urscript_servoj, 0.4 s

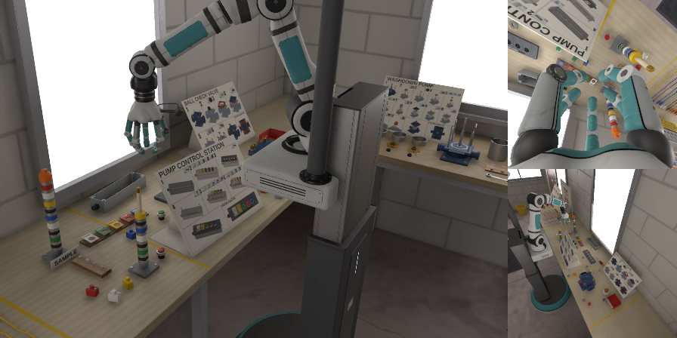R joints -36 14 109 0 57 -28, 453 290 1139, 0 0 -100, 44 90 0, 41, tips 0 -28 146, 27 -9 146, 17 23 146, -17 23 147, -27 -9 147. Torso joints 778. Base. Camera -506 1332 1744, 44 -79 -43, -86 -51 4
servoj([-0.6322, 0.2471, 1.8951, 0.0026, 0.9949, -0.4818])
rq_move(190)
set_thumb([0.000, -0.028, 0.146])
set_index([0.027, -0.009, 0.146])
set_middle([0.017, 0.023, 0.146])
set_ring([-0.017, 0.023, 0.147])
set_little([-0.027, -0.009, 0.147])
set_torso([0.778])
set_base([0.000, 0.000, 0.0000])

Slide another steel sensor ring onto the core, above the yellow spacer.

servoj([-0.4485, 0.3022, 1.9414, -0.0010, 0.8973, -0.7059])
rq_move(189)
set_thumb([0.000, -0.027, 0.146])
set_index([0.027, -0.008, 0.146])
set_base([0.000, 0.000, 0.0001])
